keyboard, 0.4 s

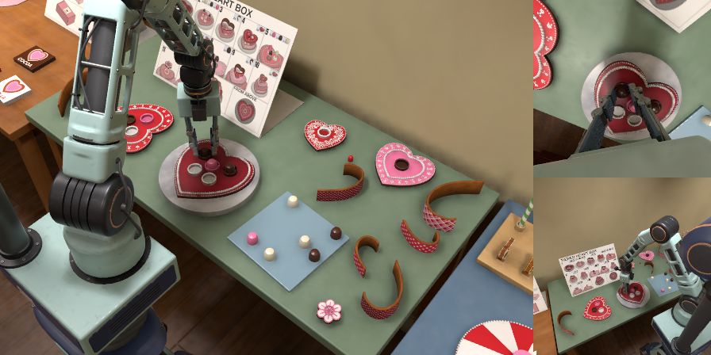R -160 1013 1018, -1 100 -1, 100 1 7, 32. Base. Camera 1074, 0 74 67, 100 1 0

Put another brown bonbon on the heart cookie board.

> d7 r29 s5 e1
